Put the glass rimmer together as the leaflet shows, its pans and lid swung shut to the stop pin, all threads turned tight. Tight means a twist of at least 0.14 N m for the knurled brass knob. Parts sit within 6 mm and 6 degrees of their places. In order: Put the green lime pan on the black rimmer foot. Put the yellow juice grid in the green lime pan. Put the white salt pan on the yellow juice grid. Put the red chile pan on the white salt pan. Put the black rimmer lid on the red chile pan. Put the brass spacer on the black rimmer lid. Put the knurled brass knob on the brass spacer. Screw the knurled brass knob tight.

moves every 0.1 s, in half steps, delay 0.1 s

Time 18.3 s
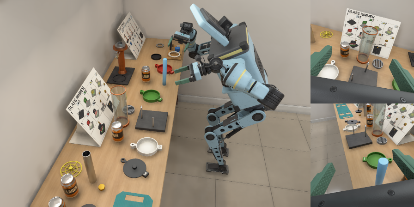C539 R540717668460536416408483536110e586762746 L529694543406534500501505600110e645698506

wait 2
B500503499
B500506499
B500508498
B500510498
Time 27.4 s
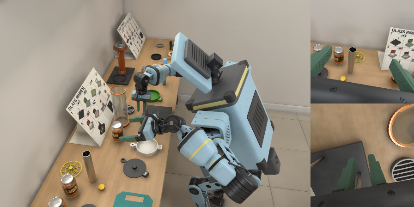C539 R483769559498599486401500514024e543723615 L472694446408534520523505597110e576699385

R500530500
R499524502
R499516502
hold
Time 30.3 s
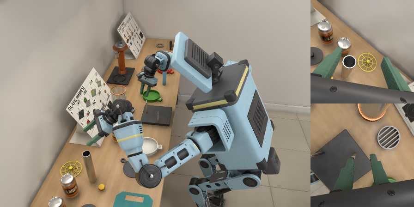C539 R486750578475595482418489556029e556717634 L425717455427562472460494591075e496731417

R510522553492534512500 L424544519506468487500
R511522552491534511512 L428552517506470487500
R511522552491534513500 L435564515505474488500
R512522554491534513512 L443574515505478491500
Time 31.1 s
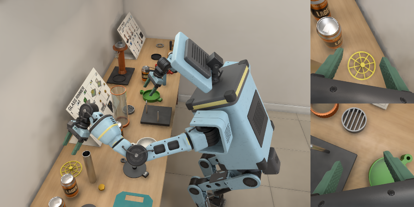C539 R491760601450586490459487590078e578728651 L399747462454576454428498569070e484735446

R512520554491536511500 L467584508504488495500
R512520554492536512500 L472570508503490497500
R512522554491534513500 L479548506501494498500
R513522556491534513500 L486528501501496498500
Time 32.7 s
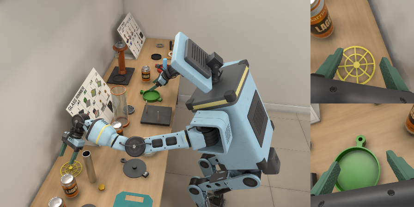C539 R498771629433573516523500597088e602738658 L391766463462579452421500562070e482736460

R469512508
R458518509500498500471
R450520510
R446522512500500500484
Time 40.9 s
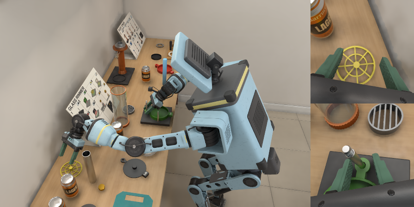C539 R488779573434573486480500598038e571748641 L391767464462579452421500562070e482736460

R500428500 L508518506
R503410503e482446506 L509522508
R505404510501504498500e485440511 L509524508500500500488
R512412529500508500500 L507526504
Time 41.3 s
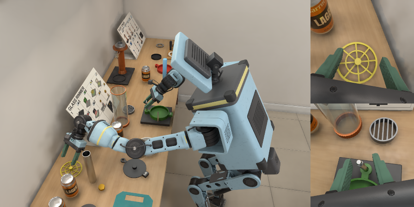C539 R488764573434573486480500598038e568740642 L393770465462579451421500562070e483739460

R520426548500514500500 L504524501500500500477
R527442573500520500500 L503520500
R536456588500524500500 L498518499500500500467
R539462599500526500500 L497518497
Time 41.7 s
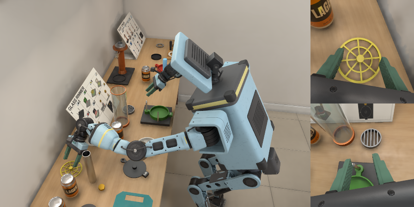C539 R492748583433573493490500599038e572731646 L394775465462579451421500562061e484742459

R540464602502528501500e567474539 L497516497500500500485
R538466603502528501500e568474534 L497518495
R537466602500528500500e566478530 L495518496
R537466602500528500500e563480525 L497520497
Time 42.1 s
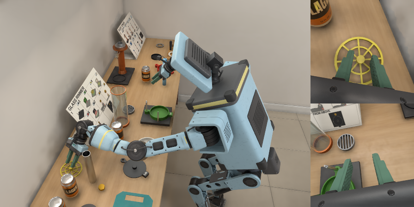C539 R500740605432573507510500599038e586726655 L393779465462579451421500562031e484743460

R538464603500528500500e566478522 L497518497
R540464602502528501500 L497518497
R544466600502528501500 L498516499
R546468600500528500500 L498514499
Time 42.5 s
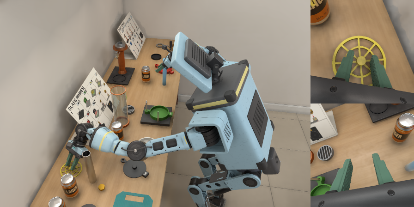C539 R508732627435573521530500595038e600722660 L393783464462579451421500562031e484744460

R549470600500528500500 L498510499
R549478600500528500500 L498506499
R548486601502530501500 L501504498500500500468
R547494603502530501500 L500502500
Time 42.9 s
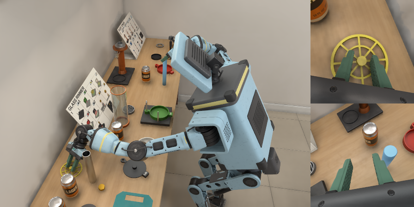C539 R518726649440572535550500587038e613719662 L392786464462579451421500562031e484744461

R545502604502528501500
R542518596500526500500e552494497
R538536585500524500500
R531556571500520503500
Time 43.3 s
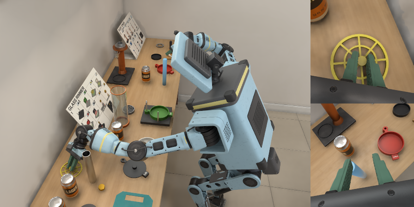C539 R528727671448572547567499574038e625718661 L392786464462579451421500562016e484744461

R526578559502518501500
R523590553500516500500
R521596549500514500500
R519600545500512500500
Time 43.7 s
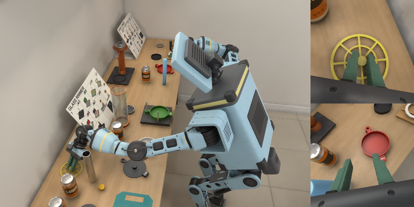C539 R534742685455571554576500565038e634720660 L392786464462579451421500562016e484744461

R519598542502512501500
R517588535502510501500
R515576531500508500500
R510554522500506500500
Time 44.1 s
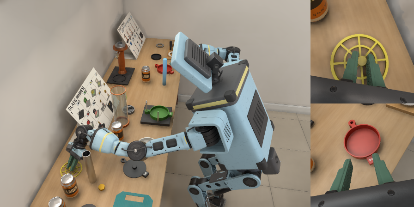C539 R538763694459571558582500558038e637723659 L392786464462579451421500562016e484744461

R507534514500504500500
R503514505
hold
R500500500
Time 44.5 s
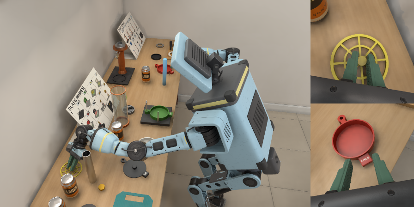C539 R540772697461571559583500555038e638725659 L392786464462579451421500562016e484744461

hold
L500498500
L500490500
L502478501500502500500
L507466504500506500500
L513458506500510500500
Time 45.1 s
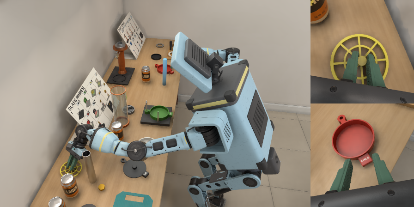C539 R540772697461571559583500555038e637725659 L392784464462579452422500562016e484744460

L522454511500518500500
L531454516500526500500
L538460520500532500500
L543466523500534500500
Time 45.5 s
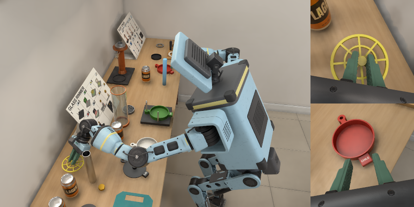C539 R540772697461571559583500555038e637725659 L397774466455579457431500572016e486746451

L543470526500536500500
L543470526501536498500
L543470526500536497500
L543468526498536499500
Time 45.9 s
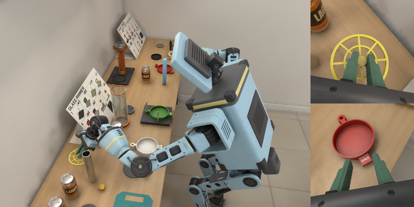C539 R540772697461571559583500555038e638725659 L406767472446579470452500588016e490748439

L543470526500536500500
L545468525500536500500
L545468525501536498500
L545468528501536498500
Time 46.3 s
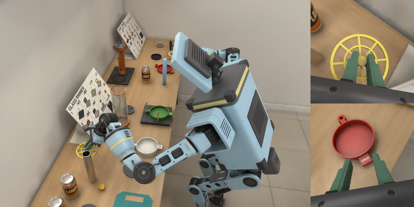C539 R540772697461571559583500555038e638725659 L416760477440579485477500597016e493747430

L545470528500536500500
L546470526500536500500
L546468526500536500500
L546468526500536500500
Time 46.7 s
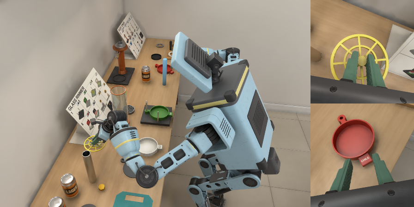C539 R540772697461571559583500555038e638725659 L425753483438579502504500600016e496745424

L542474522500532500500
L533478517500526500500
L522484514501518498500
L513488509501512498500
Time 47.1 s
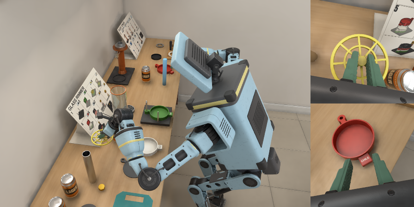C539 R540772697461571559583500555038e637725659 L434747488440579516527500596016e497743420

L507494504
hold
hold
hold
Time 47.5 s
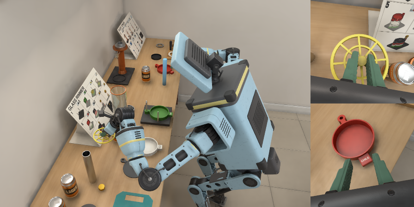C539 R540772697461571559583500555038e637725659 L436745489442579520532500595016e498742419

B500499501
B498495504
B497490508
B495484513
B494479517
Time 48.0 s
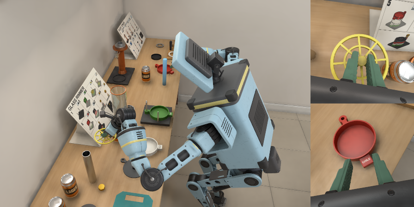C539 R539771698460571558582500557038e637725661 L438746488442579519531499595016e500742419

B492475520
B491471523
B490468526
B490465528
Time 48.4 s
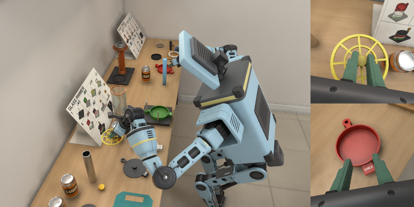C539 R535771702457571555579500562038e636725671 L448746486440579515524499597016e513742421

B490464529
B490463529
B489464529
B489464529
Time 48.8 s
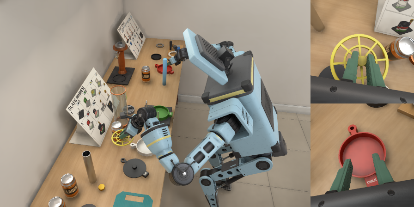C539 R529772708452571551573500568038e633725685 L462746485439579510516499599016e532742426

B490466528
B491469525
B492472523
B493476520
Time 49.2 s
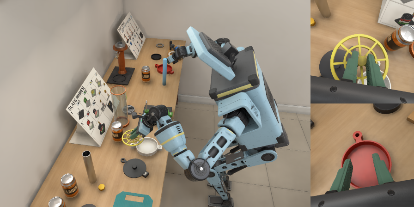C539 R524772712448571547567500574038e628725698 L475745485439579505508500600016e550742431

B494480516
B495485512
B496490508
hold
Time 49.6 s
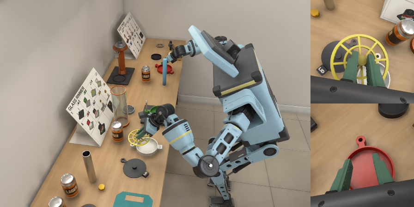C539 R521772714446571545564500577038e625725705 L482745485439579502503500600016e560742436

hold
hold
hold
hold
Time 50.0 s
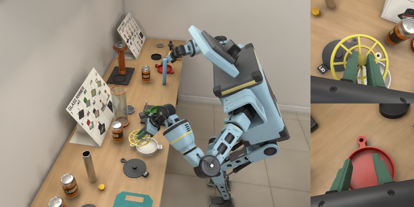C539 R520772714446571545564500577038e625725706 L482746485439579502503500600016e562742436

L504500511500502500500
L508502525500504500500
L514502546500508500500
L521502565500512500500
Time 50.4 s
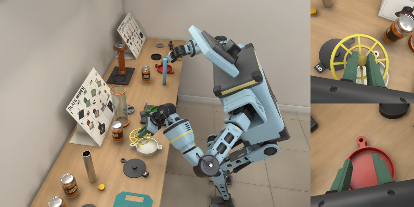C539 R520772714446571545564500577038e625725706 L483746488439579503505500600016e561742437

L527504583500514500500
L531506597500516500500
L532506601500518500500
L534506602500520500500
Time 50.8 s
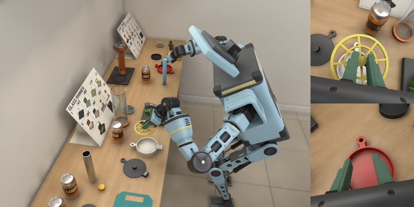C539 R520772714446571545564500577038e625725706 L489747507439579510516500599016e555745444

L532504601500518500500
L533504604501518498500
L533506604501518498500e462494554
L532506601500518500500
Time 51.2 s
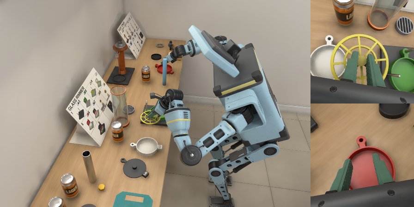C539 R520772714446571545564500577038e625725706 L496748530442579518530499596016e546748456

L534504599502520501500
L534504602503520500500e468486562
L534506602501518498500e468480565
L534508599500518500500
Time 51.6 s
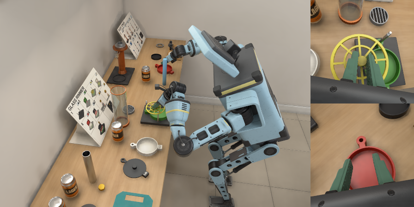C539 R520772714446571545564500577038e625725706 L503749552444579527542499591016e538746469

L530514588500516500500
L525522576500514500500
L519538555500510500500
L511552536502506501500
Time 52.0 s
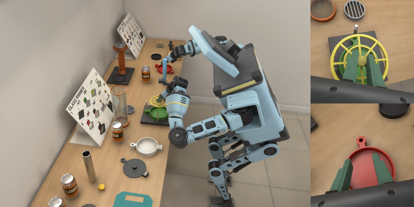C539 R520772714446571545564500577038e625725706 L509753570448579532552500585016e534745483

L505556515
L502552504501502498500
L500538500
L500524500500500500500
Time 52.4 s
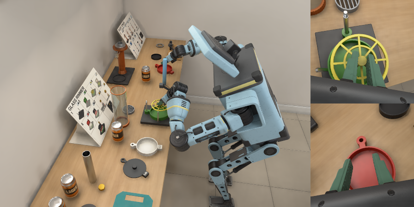C539 R520772714446571545564500577038e625725706 L510764573449579534554499584016e536751484

L501514498
hold
hold
hold
L498504499
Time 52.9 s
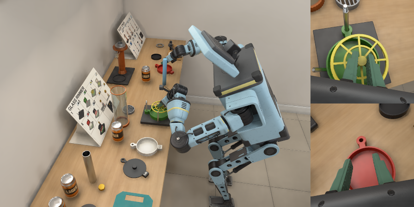C539 R520772714446571545564500577038e625725706 L510767573449579534554499584016e537753483

L497510495
L495520490
L495526490
L496532492
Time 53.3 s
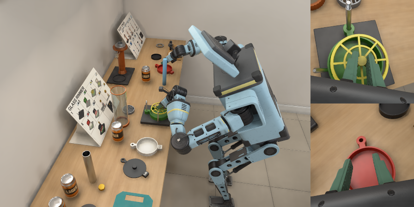C539 R520772714446571545564500577038e625725706 L509770572448579534554499584016e538754482

L497532495
L500530497
L501526498
L500518500
